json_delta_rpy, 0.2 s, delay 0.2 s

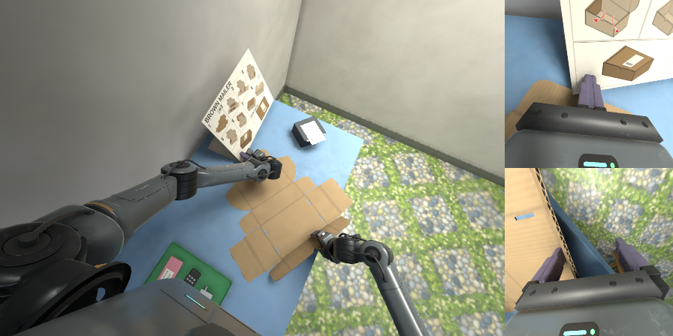R 347 -229 812, 3 6 -100, -46 -89 -7, 94. L 531 259 838, 20 80 -56, 97 -23 1, 0. Base. Camera 210 28 1673, 32 18 -93, 49 -87 0

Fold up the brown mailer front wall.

{}
